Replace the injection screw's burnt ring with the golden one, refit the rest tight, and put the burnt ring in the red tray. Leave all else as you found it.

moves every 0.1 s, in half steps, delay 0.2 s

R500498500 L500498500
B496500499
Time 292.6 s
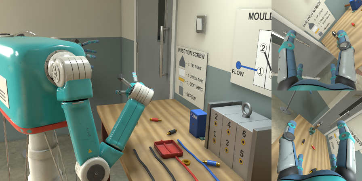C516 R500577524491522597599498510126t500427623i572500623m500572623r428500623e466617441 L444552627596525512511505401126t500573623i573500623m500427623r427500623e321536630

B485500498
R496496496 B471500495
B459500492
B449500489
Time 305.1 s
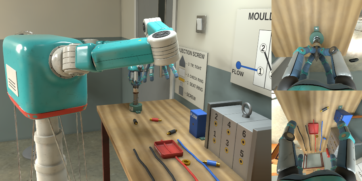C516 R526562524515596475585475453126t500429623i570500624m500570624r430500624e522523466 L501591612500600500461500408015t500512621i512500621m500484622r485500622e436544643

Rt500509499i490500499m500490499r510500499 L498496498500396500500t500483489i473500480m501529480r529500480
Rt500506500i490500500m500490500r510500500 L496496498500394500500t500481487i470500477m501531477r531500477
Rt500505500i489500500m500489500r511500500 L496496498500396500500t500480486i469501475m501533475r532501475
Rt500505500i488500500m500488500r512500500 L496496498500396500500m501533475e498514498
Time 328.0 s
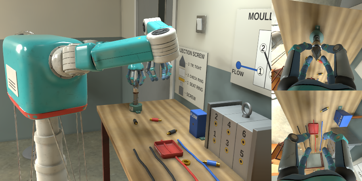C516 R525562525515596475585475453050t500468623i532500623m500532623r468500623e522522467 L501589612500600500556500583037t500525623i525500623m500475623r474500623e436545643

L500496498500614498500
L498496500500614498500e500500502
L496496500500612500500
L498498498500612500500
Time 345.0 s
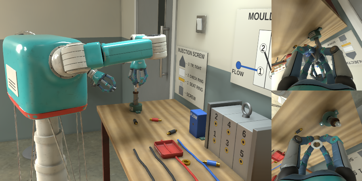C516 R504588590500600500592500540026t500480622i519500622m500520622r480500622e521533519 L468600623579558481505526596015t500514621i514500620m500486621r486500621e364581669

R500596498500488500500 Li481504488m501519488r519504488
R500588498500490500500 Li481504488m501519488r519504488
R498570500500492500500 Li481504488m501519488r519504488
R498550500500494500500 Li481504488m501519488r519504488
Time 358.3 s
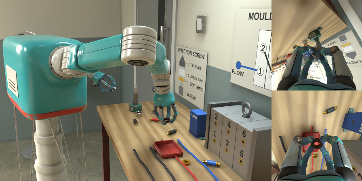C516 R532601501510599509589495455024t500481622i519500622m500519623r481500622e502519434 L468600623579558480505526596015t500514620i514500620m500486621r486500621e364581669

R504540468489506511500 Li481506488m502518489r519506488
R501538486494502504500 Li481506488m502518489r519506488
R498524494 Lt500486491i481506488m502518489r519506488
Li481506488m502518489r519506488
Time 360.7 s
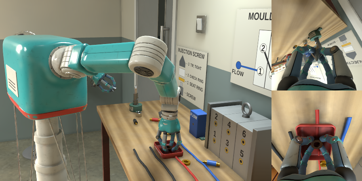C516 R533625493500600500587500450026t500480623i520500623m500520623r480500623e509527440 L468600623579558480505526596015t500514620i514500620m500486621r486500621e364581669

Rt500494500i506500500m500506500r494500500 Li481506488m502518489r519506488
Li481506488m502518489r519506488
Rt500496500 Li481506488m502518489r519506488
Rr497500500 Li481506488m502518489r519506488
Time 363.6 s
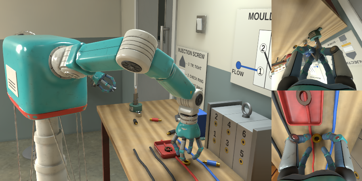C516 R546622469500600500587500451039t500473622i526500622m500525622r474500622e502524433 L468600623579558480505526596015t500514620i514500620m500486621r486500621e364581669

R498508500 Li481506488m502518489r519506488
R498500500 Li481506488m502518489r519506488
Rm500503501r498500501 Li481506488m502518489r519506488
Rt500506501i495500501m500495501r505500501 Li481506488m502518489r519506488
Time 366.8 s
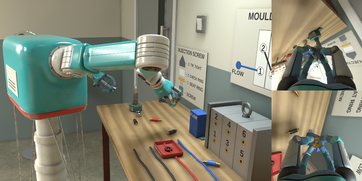C516 R541588540559568543580447472024t500481622i519500621m500519621r481500621e515527449 L468600623579558480505526596015t500514620i514500620m500486620r486500621e364581669

R465478599487488493500 Li481506488m502517490r519507488
R459482597484486499500 Li481507488m502517490r519507488
R455486594478486506500e523490617 Li481507488m502517490r519507488
R451488592475486512500e511480622 Li481507488m502517490r519507488
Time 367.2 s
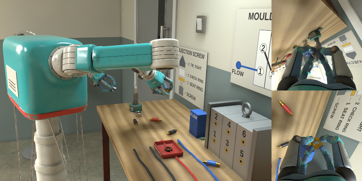C516 R534584562559569542580441485024t500481622i519500621m500519621r481500621e524529472 L468600623579558480505526596015t500514620i514500620m500486620r486500621e364581669

R450490588473486518500 Lt500485491i481507488m502517490r519507488
R452494578473488520500 Li481507488m502517490r519507488
R453496570474488522500 Li481507488m502517490r519507488
R453496566476488524500 Li481507488m502517490r519507488
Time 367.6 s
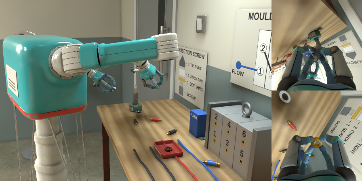C516 R524583580546583533587450504024t500481622i519500621m500519621r481500621e525526496 L468600623579558480505526596015t500514620i514500620m500486620r486500621e364581669

R454496563476486524500 Li481507488m502517490r519507488
R456498561476486524500 Li481507488m502517490r519507488
R454498561478488526500e470502580 Li481507488m502517490r519507488
R454498563478488526500e464506581 Li481507488m502517490r519507488
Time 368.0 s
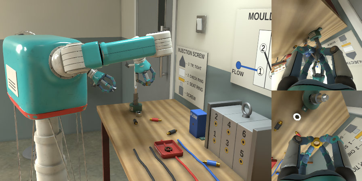C516 R514583594527594519593469521024t500481622i519500621m500519621r481500621e521526515 L468600623579558480505526596015t500514620i514500620m500486620r486500621e364581669

R456500561480486526500e458512585 Li481507488m502517490r519507488
R458502557482486523500 Li481507488m502517490r519507488
R465506549485490519500 Li481507488m502517490r519507488
R476514532491494513500 Li481507488m502517490r519507488
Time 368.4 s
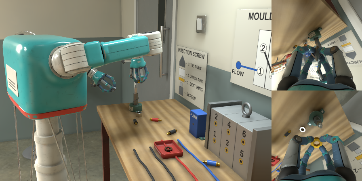C516 R504584607507600505594491533024t500481622i519500621m500519621r481500621e513528533 L468600623579558480505526596015t500514620i514500620m500486620r486500621e364581669

R487518515494496506500 Li481507488m502517490r519507488
R496510504 Li481507488m502517490r519507488
R500500500500500500500 Li481507488m502517490r519507488
Li481507488m502517490r519507488
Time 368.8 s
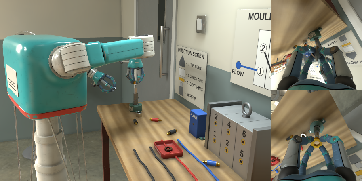C516 R500588612500600500593500537024t500481622i519500621m500519621r481500621e508531540 L468600623579558480505526596015t500514620i514500620m500486620r486500621e364581669

Li481507488m502517490r519507488
Li481507488m502517490r519507488
Li481507488m502517490r519507488
R498506498 Li481507488m502517490r519507488
R498516498i481499490r518499490 Li481507488m502517490r519507488
R498520500i481499490r518499490 Li481507488m502517490r519507488
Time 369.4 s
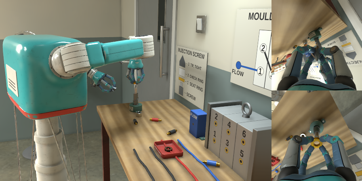C516 R500588612500600500593499537024t500481622i519500621m500519621r481500621e508531539 L468600623579558480505526596015t500514620i514500620m500486620r486500621e364581669

R500518500i481499490r518499490 Li481507488m502517490r519507488
R500516498i481499491r518499491 Li481507488m502517490r519507488
R498514498i481499491r518499491 Li481507488m502517490r519507488
R498508498i481499490r518499490 Li481507488m502517490r519507488
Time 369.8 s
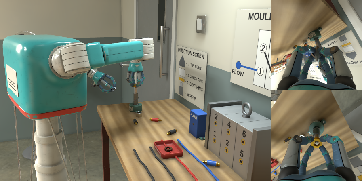C516 R501593612500600500593499537024t500481622i519500621m500519621r481500621e508534539 L468600623579558480505526596015t500514620i514500620m500486620r486500621e364581669

R498502500i481499490r518499491 Li481507488m502517491r519507488
Ri481499490r518499491 Li481507488m502517491r519507488
Ri481499490r518499491 Li481507488m502517490r519507488
Ri481499490r518499491 Li481507488m502517490r519507488
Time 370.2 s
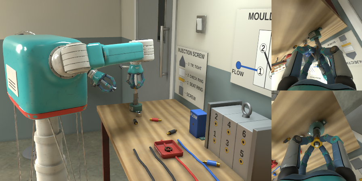C516 R501594612500600500593499537024t500481622i519500622m500519622r481500621e508535540 L468600623579558480505526596015t500514620i514500620m500485621r486500621e364581669

R498506498i481499490r518499491 Li481507488m502517490r519507488
R498518498i481499490r518499491 Li481507488m502517490r519507488
R500524498i481499490r518499491 Li481507488m502517490r519507488
R500524500t500512494i481498490m501481490r518498491 Li481507488m502517490r519507488
R500518500i481498490r518498491 Li481507488m502517490r519507488
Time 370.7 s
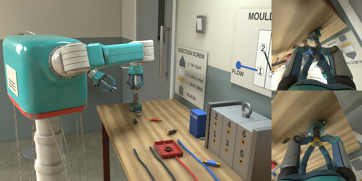C516 R500597612500600500593499537024t500481622i519500622m500519622r481500621e508537540 L468600623579558480505526596015t500514620i514500620m500485621r486500621e364581669

R498514498t500511495i484499492m501484492r516499492 Li481507488m502517490r519507488
Rt500504498i493499497m500493497r507499497 Li481507488m502517490r519507488
Rt500499500i501500500m500501500r499500500 Li481507488m502517490r519507488
R500500498t500498500i502500500m500502500r498500500 Li481507488m502517490r519507488
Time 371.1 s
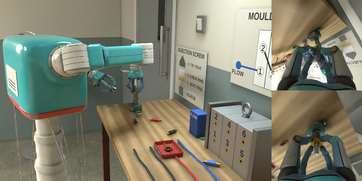C516 R501601612500600500593499537025t500481622i519500622m500519622r481500621e508539540 L468600623579558480505526596015t500514620i514500620m500485621r486500621e364581669

Rt500497500i503500500m500503500r497500500 Li481507488m502517490r519507488
Li481507488m502517490r519507488
Li481507488m502517490r519507488
R498496500t500498501i502500501m500503501r498500501 Li481507488m502517490r519507488
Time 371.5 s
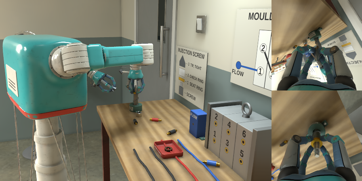C516 R501602612500600500593500537030t500478622i522500622m500522622r478500622e508539540 L468600623579558480505526596015t500514620i514500620m500485621r486500621e364581669

Rt500496501i504500501m500505501r495500501 Li481507488m502517490r519507488
R498480500t500493501i507500501m500507501r493500501 Li481507488m502517490r519507488
R498458500r494500501 Li481507488m502517490r519507488
R498440498m500504500e502466500 Li481507488m502517490r519507488
R498432496i502500500r498500500e502456498 Li481507488m502517490r519507488
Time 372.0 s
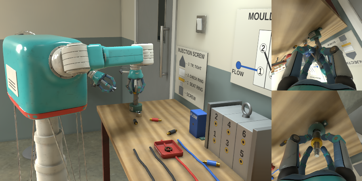C516 R501599612500600500593499537042t500472623i527500623m500527623r473500623e508537540 L468600623579558480505526596015t500514620i514500620m500485621r486500621e364581669

R501438486r498500500 Li481507488m502517490r519507488
R504446472 Li481507488m502517490r519507488
R508466445 Li481507488m502517490r519507488
R510486423498500502500 Li481507488m502517490r519507488
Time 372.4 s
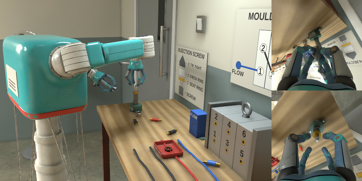C516 R501587610501600500593499537047t500470623i530500623m500530623r470500623e510529537 L468600623579557480505526596015t500514620i514500620m500485621r486500621e364581669

R512512413498498502500 Li481507488m502517490r519507488
R512530419500496500500 Li481507488m502517490r519507488
R510556441500492500500 Li481507488m502517490r519507488
R506578466500488500500 Li481507488m502517490r519507488
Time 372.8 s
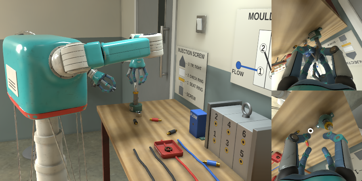C516 R503586594500600500593500538047t500470623i530500623m500530623r469500623e519530521 L468600623579558480505526596015t500514620i514500620m500485621r486500621e364581669

R501590486498486500500e504544494 Li481507488m502517490r519507488
R498588496498486500500 Li481507488m502517490r519507488
R498568498500488500500 Li481507488m502517490r519507488
R500544498500492500500 Li481507488m502517490r519507488
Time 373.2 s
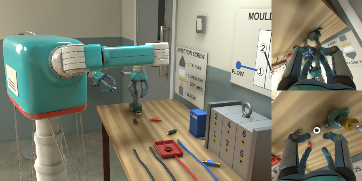C516 R505603588500600500589500546047t500470623i530500623m500530623r469500623e521539518 L468600623579558480505526596015t500514620i514500620m500485621r486500621e364581669

R500522500 Li481507488m502517490r519507488
R498506500 Li481507488m502517490r519507488
Li481507488m502517490r519507488
Li481507488m502517490r519507488
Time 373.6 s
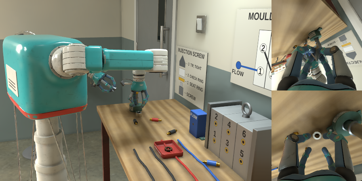C516 R504612588500600500587500550047t500470623i530500623m500530623r469500623e520543519 L468600623579558480505526596015t500514620i514500620m500485621r486500621e364581669

Li481507488m502517490r519507488
Li481507488m502517490r519507488
R498504500t500501500i499500500m500499500r501500500 Li481507488m502517490r519507488
R500520500t500506499i491500498m500492498r509500498 Li481507488m502517490r519507488
R500536500t500501500i498500500m500499500r502500500 Li481507488m502517490r519507488
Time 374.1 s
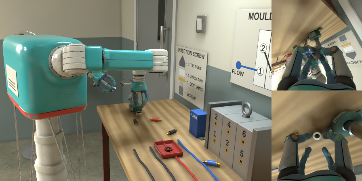C516 R504612588500600500587500550047t500470623i530500623m500530623r469500623e520543519 L468600623579558480505526596015t500514620i514500620m500485621r486500621e364581669

R498544500t500507498i490500497m500491497r510500497 Li481507488m502517490r519507488
R498542498t500499501i502500501m500502501r498500501 Li481507488m502517490r519507488
R500530498i503500501 Li481507488m502517490r519507488
R498520500t500497501 Li481507488m502517490r519507488
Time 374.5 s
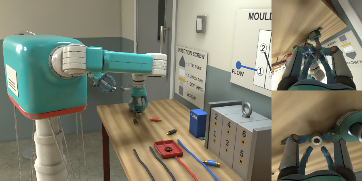C516 R504621588500600499587500550036t500475622i523500622m500524621r476500622e519549520 L468600623579558480505526596015t500514620i514500620m500485621r486500621e364581669

R498508500 Li481507488m502517490r519507488
Li481507488m502517489r519507487
Rt500503500i498500500m500498500r502500500 Li481507488m502517489r519507487
Rt500511500i489500500m500490500r511500500 Li481507488m502517490r519507488
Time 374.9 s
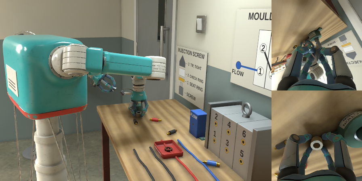C516 R504624588500600500587500550042t500472623i528500623m500528623r472500623e519551520 L468600623579558480505526596015t500514620i514500620m500486620r486500621e364581669

Rt500503499i495500499m500496499r505500499 Li481507488m502517490r519507488
Rt500501500i499500500m500499500r502500500 Li481507488m502517490r519507488
Rt500505500i495500500m500496500r505500500 Li481507488m502517490r519507488
Rt500504500i496500500m500497500r504500500 Li481507488m502517490r519507488
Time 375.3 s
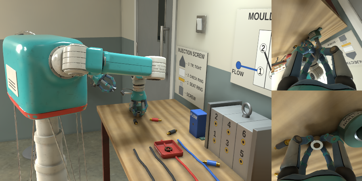C516 R504624588500600500587500550032t500477623i522500623m500523622r478500623e519551520 L468600623579558480505526596015t500514620i514500620m500486620r486500620e364581669

Rt500505500i495500500m500496500r505500500 Li481507488m502517490r519507488
Rt500504498i494500497m500495498r506500497 Li481507488m502517490r519507488
Rt500510495i486500493m500486494r515500493 Li481507488m502517490r519507488
Rt500515492i478500488m500479489r522500488 Li481507488m502517490r519507488
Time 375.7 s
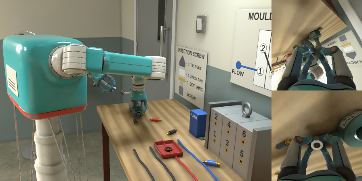C516 R504624588500600500587500550028t500480624i521500624m500522623r479500624e519551520 L468600623579558480505526596015t500514620i514500620m500486620r486500620e364581669

Rt500516492i477500488m500478488r523500487 Li481507488m502517490r519507488
Ri478500488 Li481507488m502517490r519507488
Rm500479489 Li481507488m502517490r519507488
Rr522500488 Li481507488m502517490r519507488
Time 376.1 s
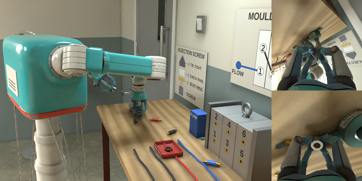C516 R504624588500600500587500550025t500481623i519500623m500520622r481500623e519551520 L468600623579558480505526596015t500514620i514500620m500486620r486500620e364581669

Li481507488m502517490r519507488
Li481507488m502517490r519507488
R498478498 Li481507488m502517490r519507488
R498454500 Li481507488m502517490r519507488
R500428500e508456497 Li481507488m502517490r519507488
R498408500500502500500e508444497 Li481507488m502517491r519507489
R498396502502506500500e506442498 Li481507488m502517491r519507489
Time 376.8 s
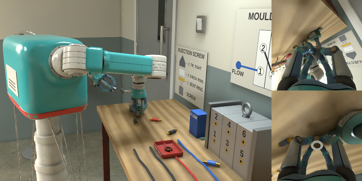C516 R504618588500600500587500550025t500482623i519500623m500520622r481500623e520546519 L468600623579558480505526596015t500514620i514500620m500486620r486500620e364581669

R496394506500510500500e502444498 Li481507488m502517490r519507488
R495398512500514500500e496446506 Li481507488m502517490r519507488
R494402523500516500500 Li481507488m502517490r519507488
R491422545500514500500 Li481507488m502517490r519507488
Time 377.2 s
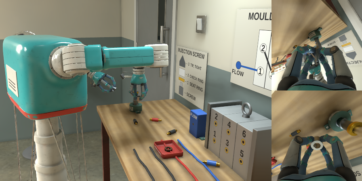C516 R504597589500600500589500545025t500482623i519500623m500520622r481500623e520533519 L468600623579558480505526596015t500514620i514500620m500485621r486500620e364581669

R487446569500510500500 Li481507488m502517490r519507488
R484472581 Li481507488m502517490r519507488
R484490581 Li481507488m502517490r519507488
R488506559 Li481507488m502517490r519507488
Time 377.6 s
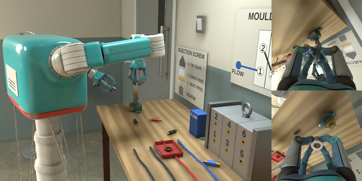C516 R502583601500600500593500537025t500482623i519500623m500520622r481500623e514528531 L468600623579558480505526596015t500514620i514500620m500485621r486500620e364581669

R492516533 Li481507488m502517490r519507488
R497514512 Li481507488m502517490r519507488
Li481507488m502517490r519507488
Li481507488m502517490r519507488
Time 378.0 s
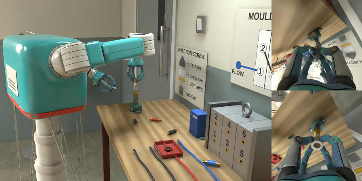C516 R500585612500600500593500537025t500482623i519500623m500520622r481500623e508530540 L468600623579558480505526596015t500514620i514500620m500485621r486500620e364581669

R500498498 Li481507488m502517490r519507488
Li481507488m502517490r519507488
R498506498 Li481507488m502517490r519507488
R498514498 Li481507488m502517490r519507488
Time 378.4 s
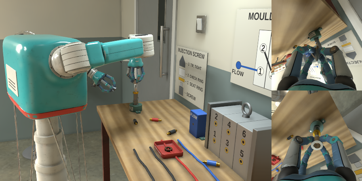C516 R501586612500600500593500537025t500482623i519500623m500520622r481500623e508530540 L468600623579558480505526596015t500514620i514500620m500485621r486500620e364581669

R498518498 Li481507488m502517490r519507488
R498518498 Li481507488m502517490r519507488
R498516498 Li481507488m502517490r519507488
R498514498 Li481507488m502517490r519507488
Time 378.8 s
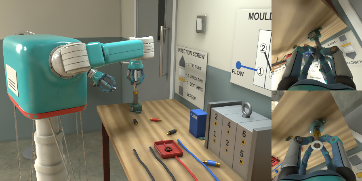C516 R500590612500600500593500537025t500482623i519500623m500520622r481500623e508533539 L468600623579558480505526596015t500514620i514500620m500485621r486500620e364581669

R498508500 Li481507488m502517490r519507488
R498502500 Li481507488m502517490r519507488
Li481507488m502517490r519507488
Li481507488m502517490r519507488
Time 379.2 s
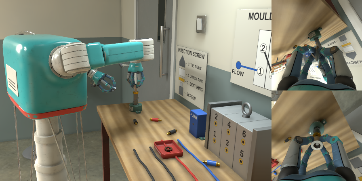C516 R500592612500600500593500537025t500482623i519500623m500520622r481500623e508534540 L468600623579558480505526596015t500514620i514500620m500485621r486500620e364581669

Li481507488m502517490r519507488
R498506498 Li481507488m502517490r519507488
R500518498 Li481507488m502517490r519507488
R500522498 Li481507488m502517490r519507488
R500518500t500513493i481500490m500482491r519500490 Li481507488m502517490r519507488
R498510500t500506498i492500497m500492497r508500497 Li481507488m502517490r519507488
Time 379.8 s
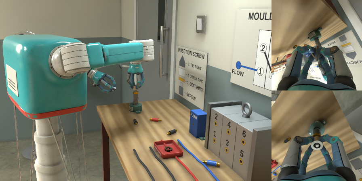C516 R500595612500600500593500537025t500482623i519500623m500520622r481500623e508536540 L468600623579558480505526596015t500514620i514500620m500485621r486500620e364581669

Rt500499500i501500500m500501500r499500500 Li481507488m502517490r519507488
Rt500498500i502500500m500502500r498500500 Li481507488m502517490r519507488
Rt500497500i503500500m500503500r497500500 Li481507488m502517490r519507488
Rt500496500i504500500m500503500r497500500 Li481507488m502517490r519507488
